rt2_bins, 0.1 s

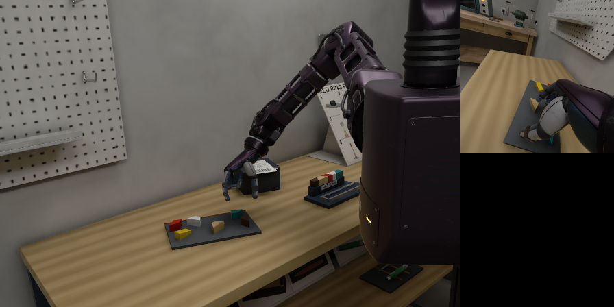R 338 -391 91, -9 40 -91, 97 23 0, 36, tips 13 5 105, 13 72 105, 5 37 63, -8 33 56, -18 33 50. Base. Camera 239 552 481, 12 -95 -28, -99 -11 -5

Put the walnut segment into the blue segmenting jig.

0 128 128 122 128 128 128 187 128 128 128 128 128 128 128 128 128 128 128 128 128 128 128 128 128 128
